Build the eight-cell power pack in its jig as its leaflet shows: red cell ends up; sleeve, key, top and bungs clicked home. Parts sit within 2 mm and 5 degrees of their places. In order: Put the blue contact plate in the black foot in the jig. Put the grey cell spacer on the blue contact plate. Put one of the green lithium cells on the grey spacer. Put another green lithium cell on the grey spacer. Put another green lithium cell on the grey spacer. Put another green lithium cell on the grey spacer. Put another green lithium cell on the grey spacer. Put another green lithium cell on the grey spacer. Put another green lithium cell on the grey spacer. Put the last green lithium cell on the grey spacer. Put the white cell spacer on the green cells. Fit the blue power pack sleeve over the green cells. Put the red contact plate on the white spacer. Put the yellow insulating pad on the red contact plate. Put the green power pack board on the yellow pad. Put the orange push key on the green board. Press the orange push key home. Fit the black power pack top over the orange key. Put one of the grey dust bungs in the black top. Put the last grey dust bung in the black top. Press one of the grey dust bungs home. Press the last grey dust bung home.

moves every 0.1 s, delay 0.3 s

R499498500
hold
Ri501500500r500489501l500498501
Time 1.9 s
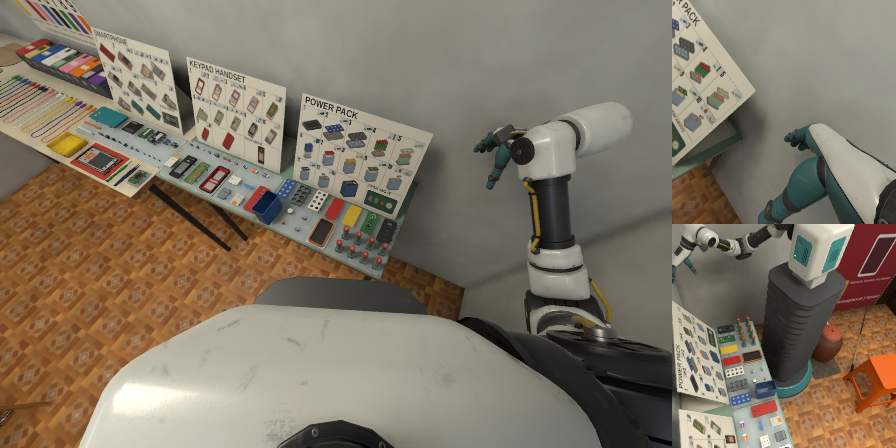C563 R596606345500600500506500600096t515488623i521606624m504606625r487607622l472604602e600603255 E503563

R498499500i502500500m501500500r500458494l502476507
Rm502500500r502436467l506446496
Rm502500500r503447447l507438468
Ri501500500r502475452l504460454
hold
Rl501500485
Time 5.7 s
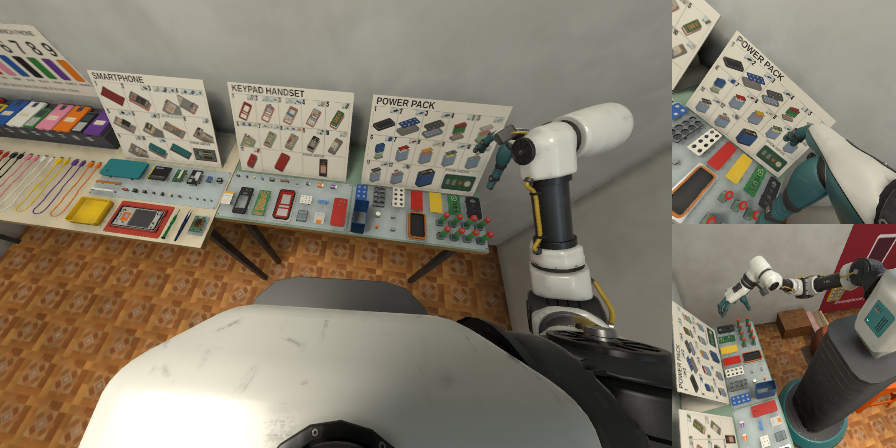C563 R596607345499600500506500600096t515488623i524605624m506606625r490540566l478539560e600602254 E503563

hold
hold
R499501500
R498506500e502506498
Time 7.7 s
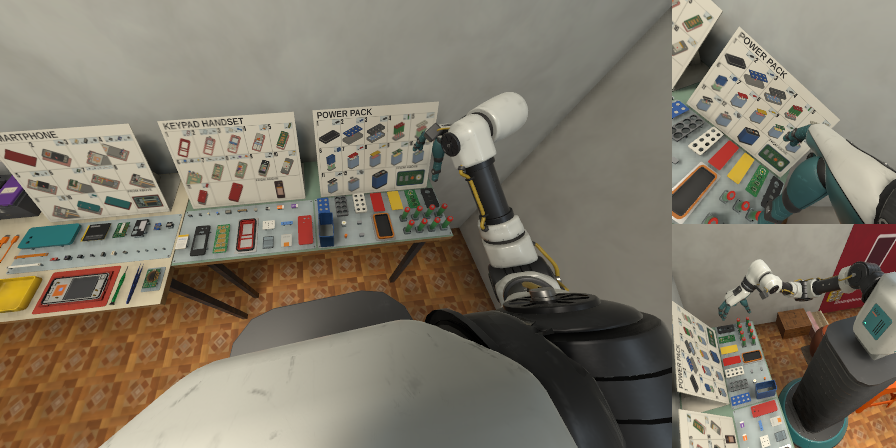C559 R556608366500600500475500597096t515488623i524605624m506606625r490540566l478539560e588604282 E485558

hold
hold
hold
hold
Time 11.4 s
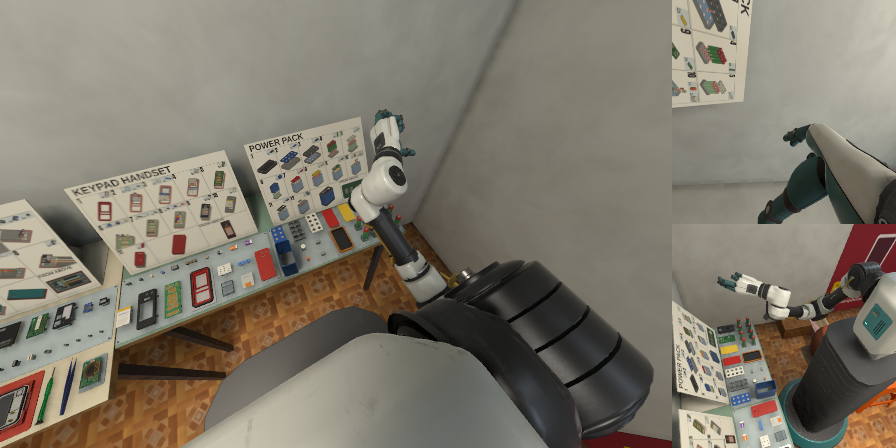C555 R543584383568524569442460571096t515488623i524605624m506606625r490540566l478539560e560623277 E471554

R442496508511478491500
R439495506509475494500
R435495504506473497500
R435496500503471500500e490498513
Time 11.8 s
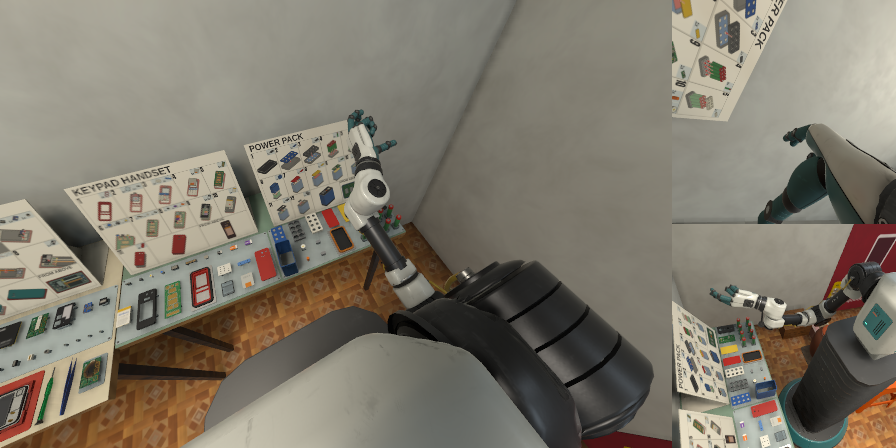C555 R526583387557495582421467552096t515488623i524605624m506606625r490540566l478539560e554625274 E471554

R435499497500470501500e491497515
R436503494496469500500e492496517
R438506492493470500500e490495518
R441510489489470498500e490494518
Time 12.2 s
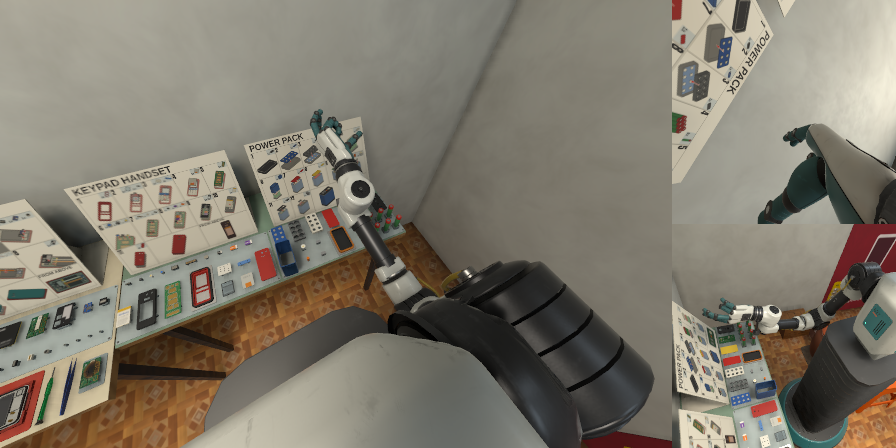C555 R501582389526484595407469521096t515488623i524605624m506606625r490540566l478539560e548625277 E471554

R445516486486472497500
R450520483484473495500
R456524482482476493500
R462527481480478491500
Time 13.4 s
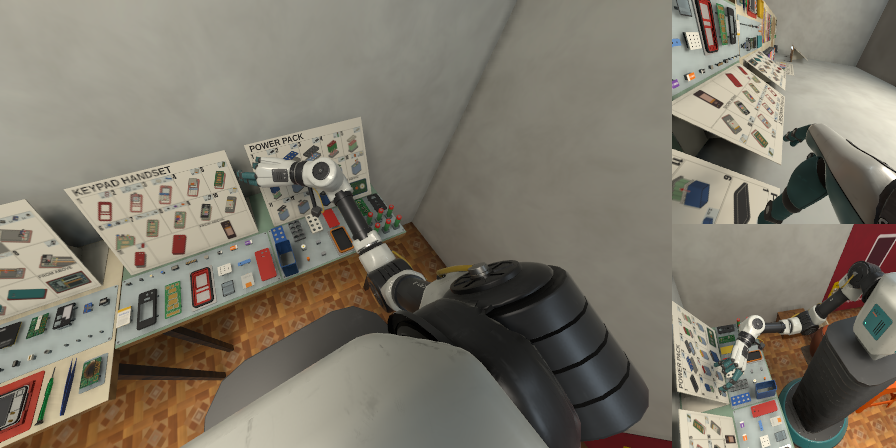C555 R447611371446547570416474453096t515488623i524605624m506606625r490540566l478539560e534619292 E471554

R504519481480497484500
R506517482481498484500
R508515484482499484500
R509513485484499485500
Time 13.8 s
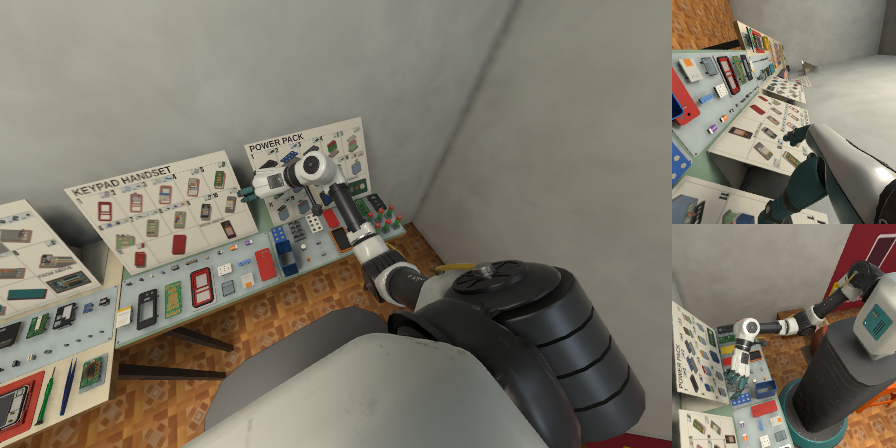C555 R446623363453575547416477451096t515488623i524605624m506606625r490540566l478539560e530617296 E471554

R510510486485500486500
R509507487487501487500
R509505488488501488500
R508503490490501489500
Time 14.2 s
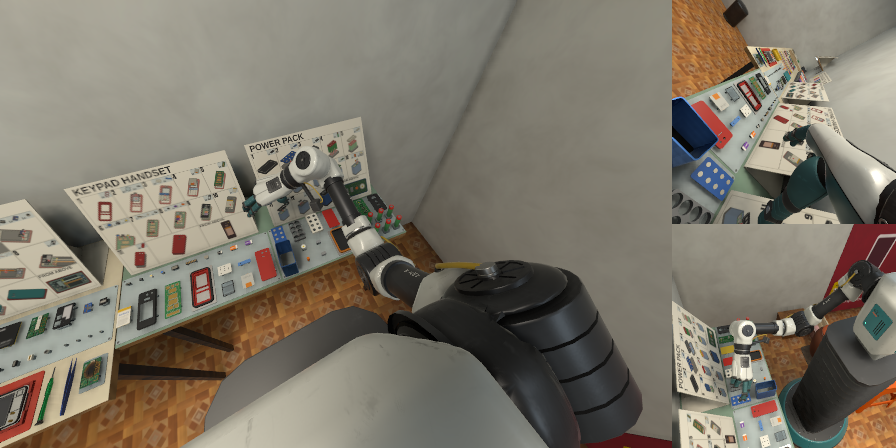C555 R450630356470592525412484455096t515488623i524605624m506606625r490540566l478539560e527614300 E471554

R508503491491501490500
R507502492492501491500
R506501493494501493500
R504499494495501494500
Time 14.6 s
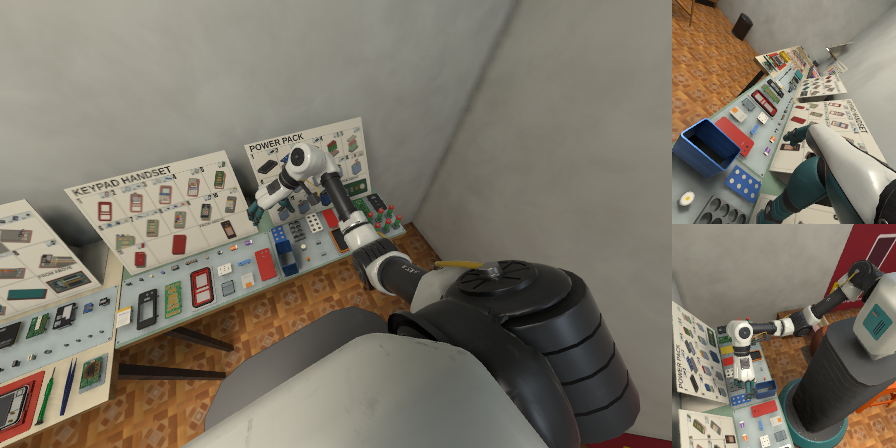C555 R454634352486598510410491458096t515488623i524605624m506606625r490540566l478539560e525612302 E471554

R503499495497501496500
R502499497498501497500
R501499498
hold
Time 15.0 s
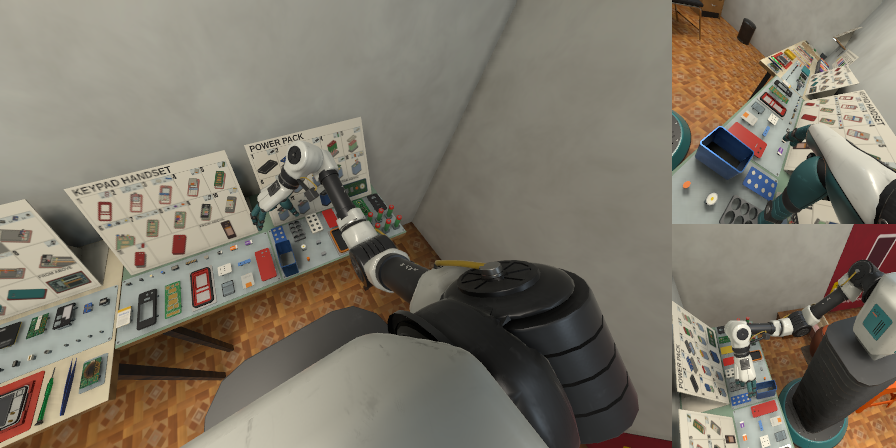C555 R457635349496600501409497459096t515488623i524605624m506606625r490540566l478539560e524611303 E471554

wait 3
R499497498
hold
R499497498
R499498498
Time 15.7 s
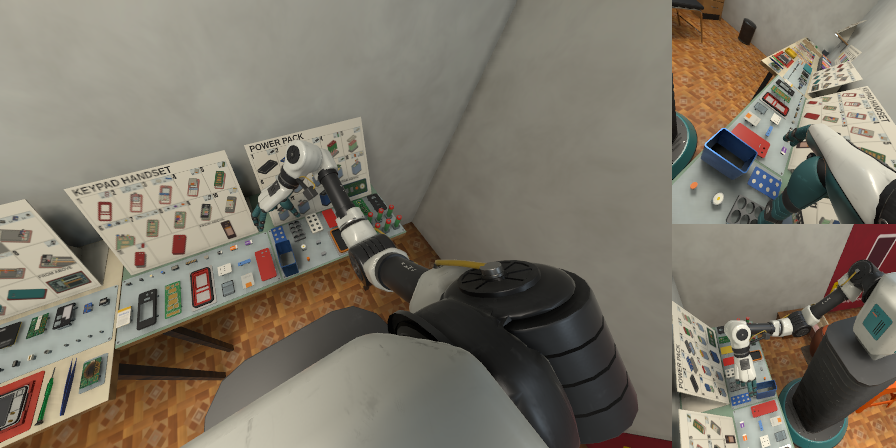C555 R458635348498600499408498460096t515488623i524605624m506606625r490540566l478539560e523611303 E471554

hold
hold
R497509501t500508501i500489501m500492500
R494520504t500512501i500485501m500488500
R489534508t500512501i500486500m500488500
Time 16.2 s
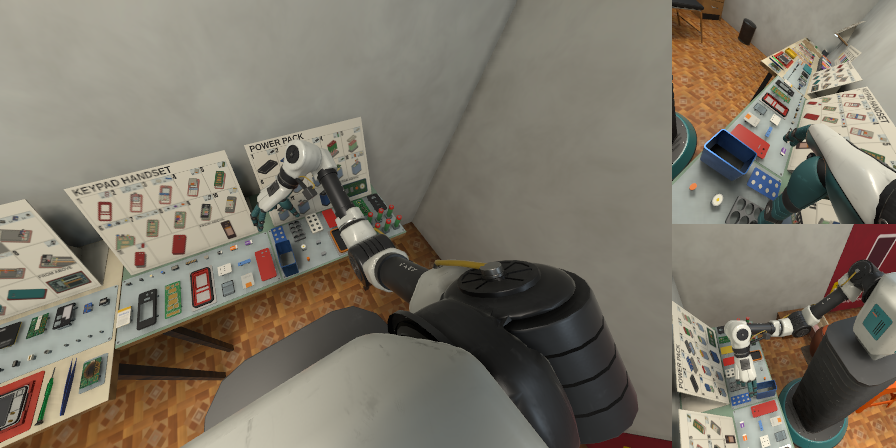C555 R458634348498600499408498460096t515488623i524605624m506606625r490540566l478539560e523611303 E471554

R486541512t500512500i500489500m500488500
R485545512t500513500i500488500m500488500
R486542511t500513500i500494500m500488500
R490534508t500505500i500495500m500495500
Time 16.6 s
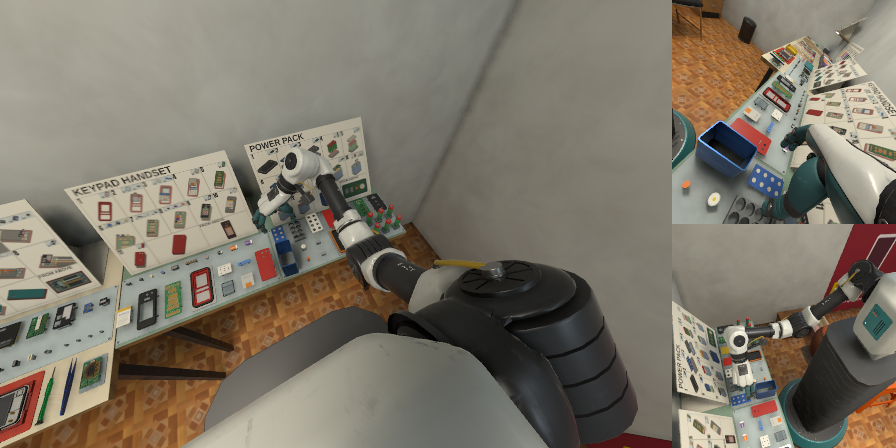C555 R455644351499600499408498460077t515500624i524590625m506594625r490540566l478539560e522611303 E471554

R493524505t500504500i500498500m500495500
R497512502t500503500i500497500m500498500l501500499
Rt501516498i499491499m500492498r500501498l501500498
Rt500505500i500497500m500497500r500501500l500500499
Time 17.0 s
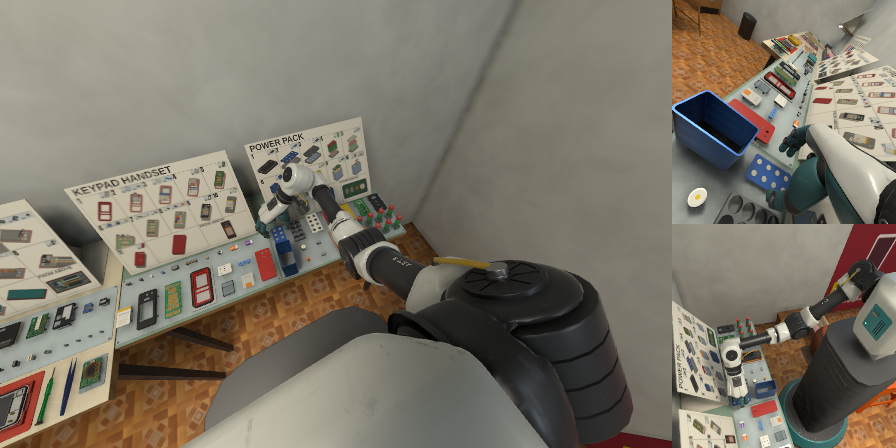C555 R451660355499600499408498460055t515512624i524581625m506583625r490540566l478539560e518607305 E471554

R500498498500499500500t500498500i500501500m501500500r500500501
Rm500503501l500500501
R499499499
hold
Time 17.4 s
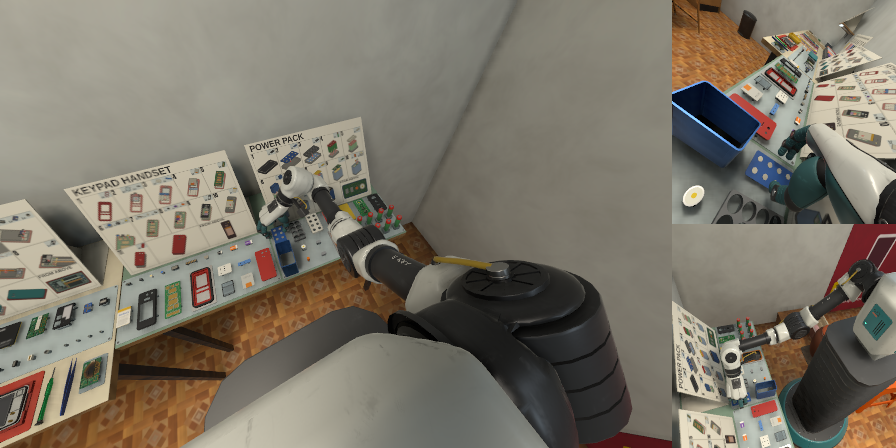C555 R450662355498600499408498460040t516521624i523575625m506577625r490541565l479539559e517606306 E471554

hold
hold
R500504499
R500510499500501500500
R500513499
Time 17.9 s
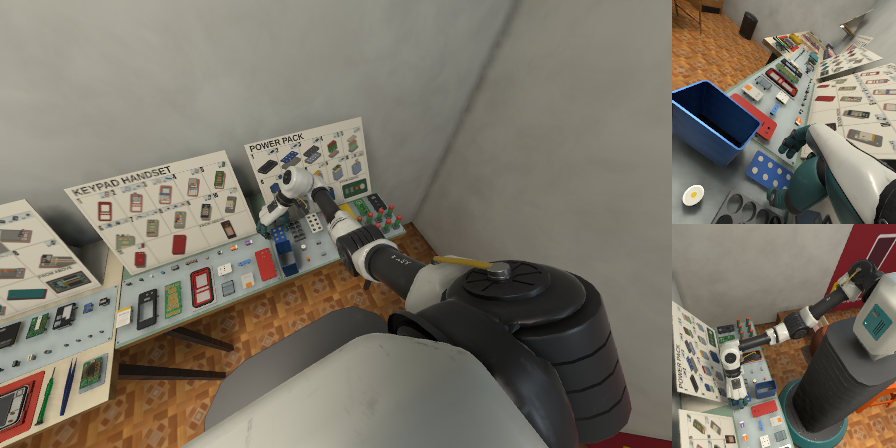C555 R450662355499600499409498459050t515514624i523579625m506580625r490540566l479539560e516606307 E471554

R500511499
R500507499
R500503499
R499501499
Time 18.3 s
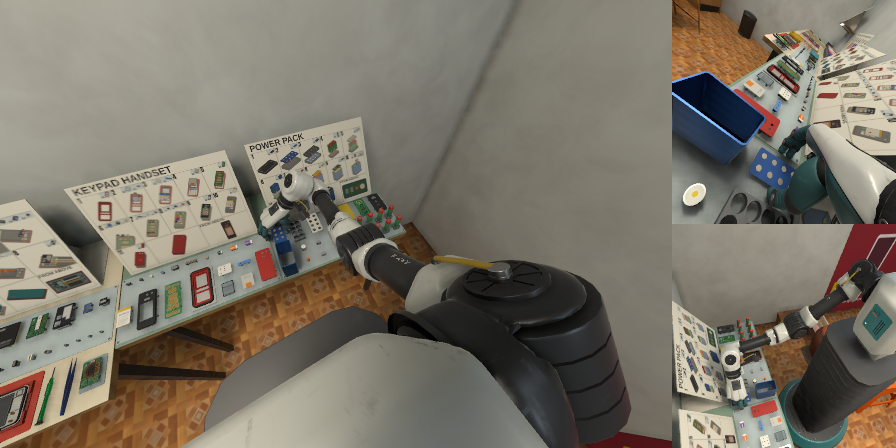C555 R450666355499600499408498460050t515514624i523579625m506580625r490540566l479539560e516605307 E471554

hold
hold
hold
Rt500506500i500495500m500495500
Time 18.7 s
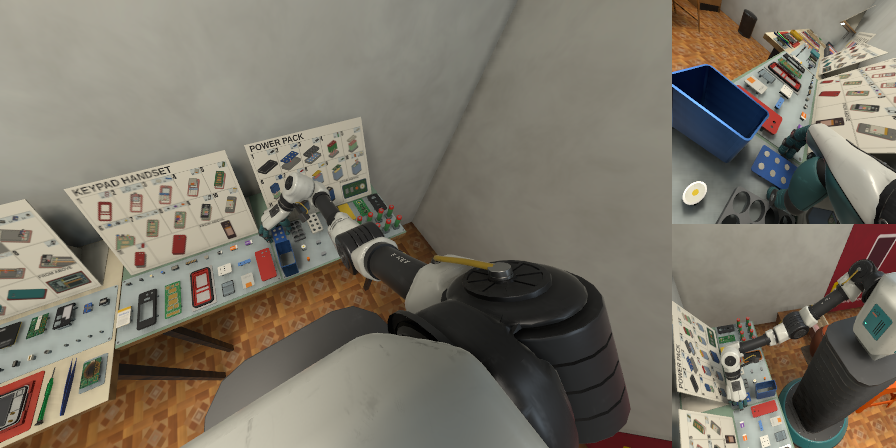C555 R450668355498600499408498460050t515514624i523579625m506580625r490540566l479539560e516605307 E471554

hold
R500498498i500495500m500495500
Rt500504500i500495500m500495500
Rt500499500i501500500m500495500
Rt500501500m500499500
Rt500505499i500499499r500500498l500500498
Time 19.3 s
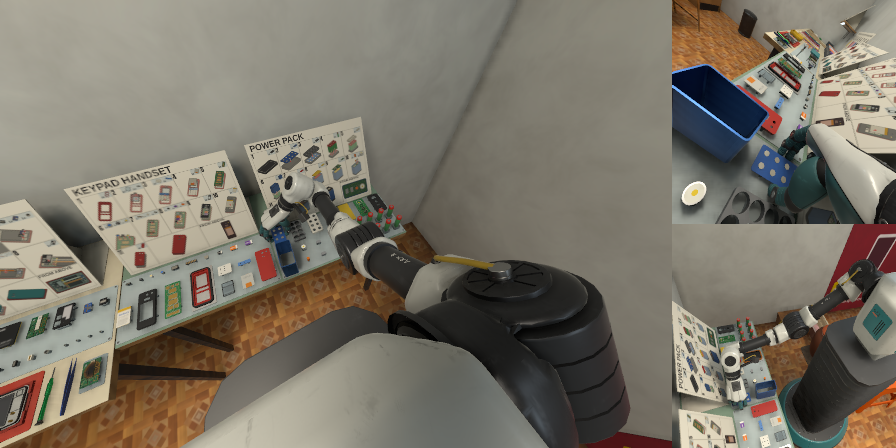C555 R450668355499600499408498460042t515518624i523575625m506575625r490540566l479539560e516605307 E471554

Rr500500497
R500498499i499498500m500498499l501500497
R500496499r500500497
R500493499i500497500l501501498
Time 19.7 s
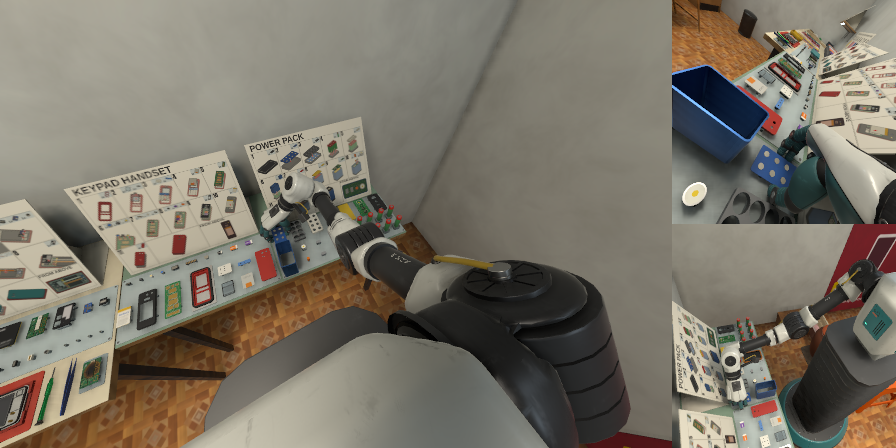C555 R450668355499600499408498460041t515518624i524574625m506574626r490540566l478539559e516605307 E471554

R500489499r500501498
R503484499r500501498l500501499
R508477499
R517470498
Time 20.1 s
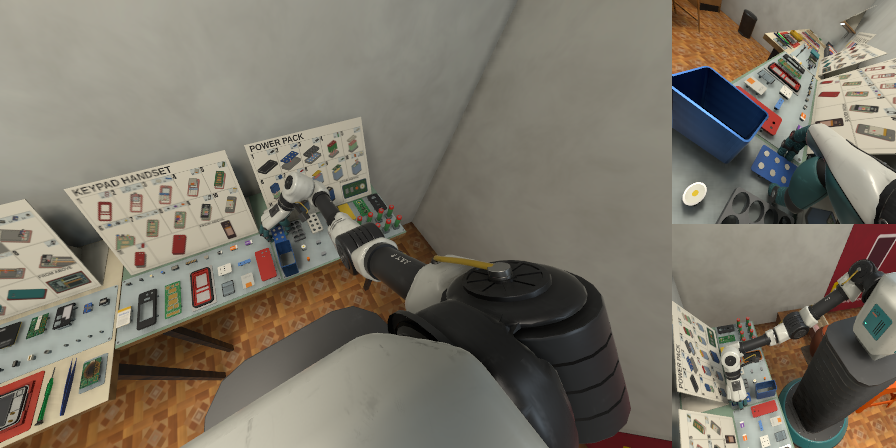C555 R450667355498600499408498460040t515519624i524574625m506574625r490540563l479539556e516605307 E471554

R528463497
R539466497
R548480496
R553498495
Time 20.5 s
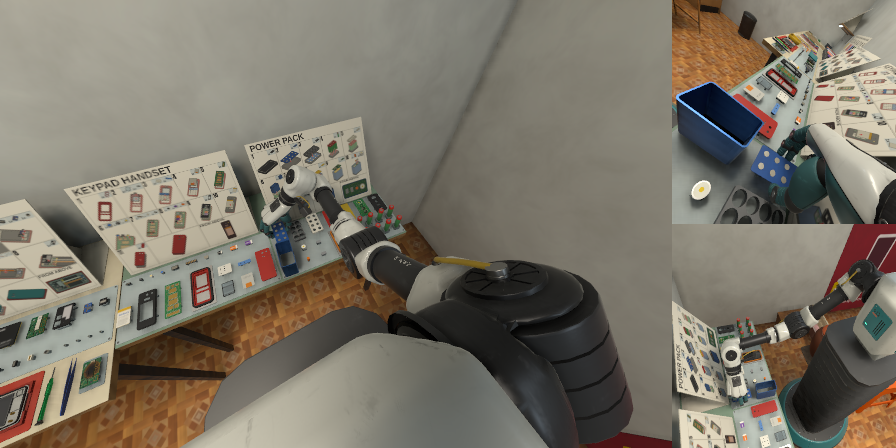C555 R453660355498600499408498460040t515519624i524574625m506574625r490541561l479540555e519608306 E471554

R556509495
R557514496
R557516496
R556515496
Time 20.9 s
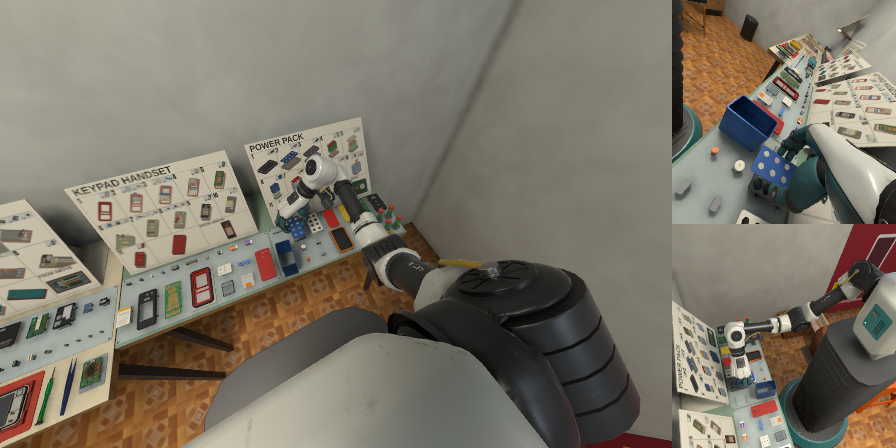C555 R470652354498600499408498460040t515519624i524574625m506574625r490541561l479540555e533612303 E471554

R554514496
R545513496
R533512497
R519508498
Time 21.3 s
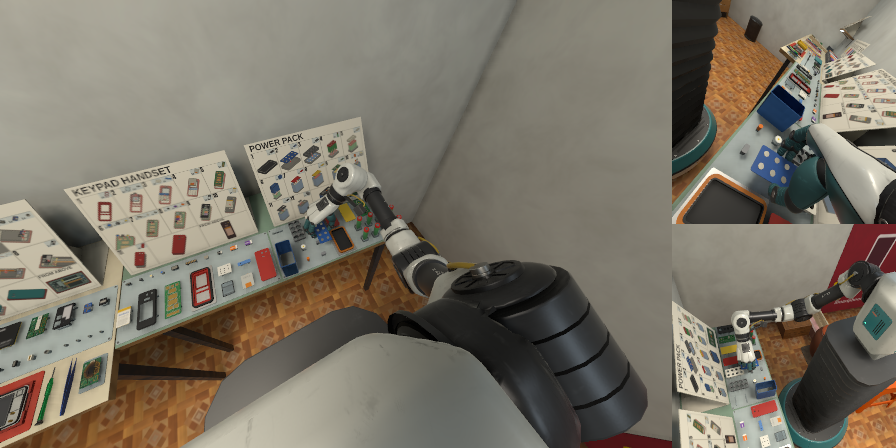C555 R492658353498600499408498460040t515519624i524574625m506574625r490541561l479540555e551614299 E471554

hold
hold
hold
R500501500499500499500
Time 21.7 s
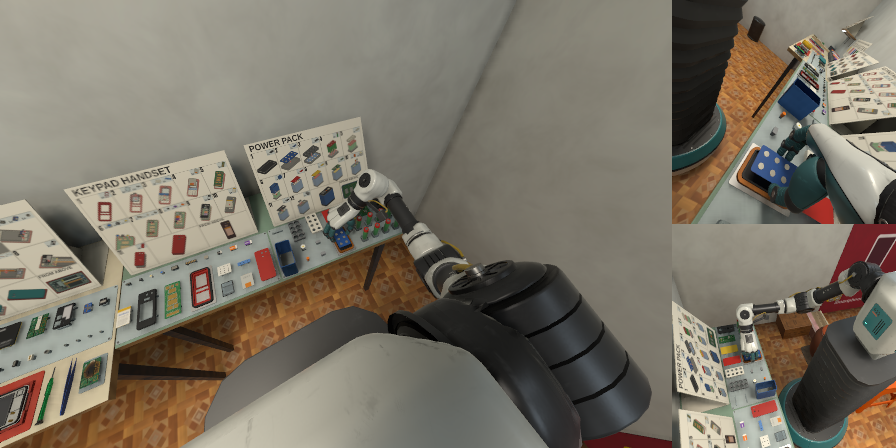C555 R506663352498600499408498460040t515519624i524574625m506574625r490541561l479540555e561613297 E471554

R500504501497500499500
R500505500
R499503500
hold
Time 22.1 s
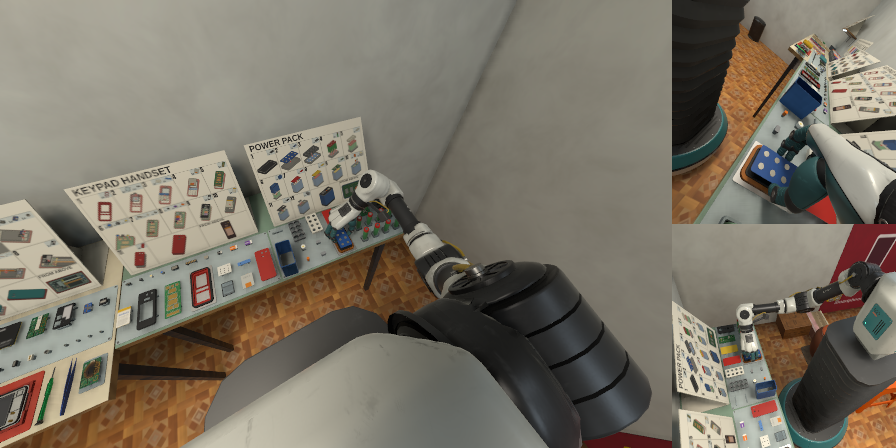C555 R507663352499600498408498460040t515519624i524574625m506574625r490541561l479540555e561613297 E471554

R499499499
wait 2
Rt500502500i500499500m500499500
Rt499500500i500499500m500499500
Rt500498500i500502500m500502500
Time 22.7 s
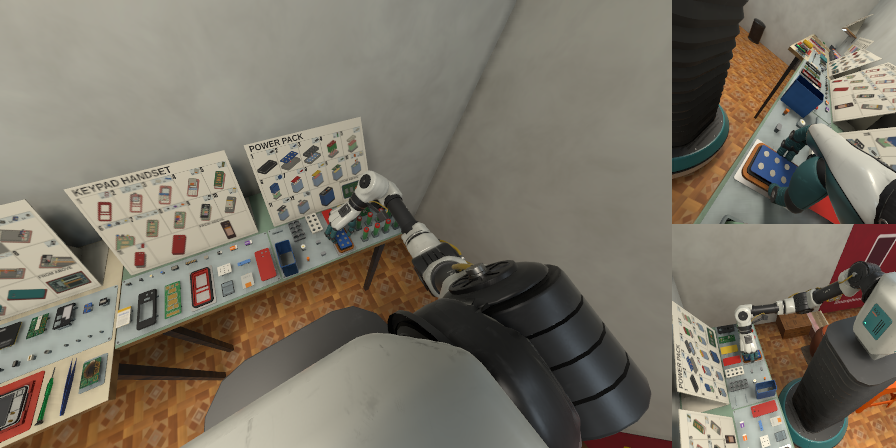C555 R507665353499600496408498460040t515519624i524574625m506574625r490541561l479540555e560613298 E471554

Rt500496500i500504500m500504500
R500496499m500504500
R500494499i500504500m500504500r500500501l500500501
R500489499m500502500r500500502l500500502
R497487499l500499503
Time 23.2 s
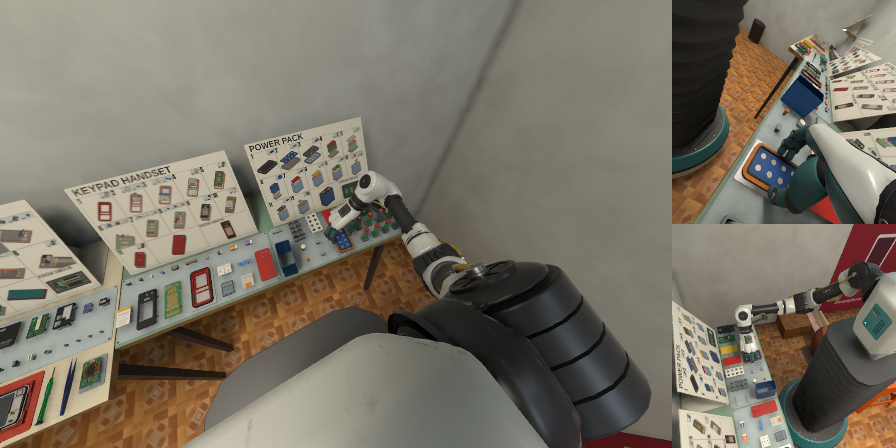C555 R507665353499600496408498460045t515516624i524576625m506577625r490541561l479540555e560613298 E471554

R488489501r500500502
R476494504r500500502l501499502
R461497507501500500500r500500502
R450498509r500500502
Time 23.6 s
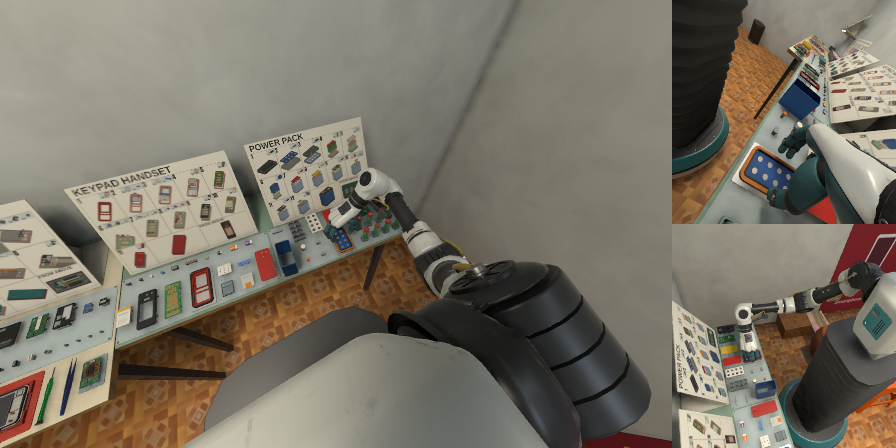C555 R506662353499600496408498460050t515514624i524579625m506579625r490541563l478540558e560612298 E471554

R443497510502500500500l500500501
R442497510
R445497510502500501500
R449497509
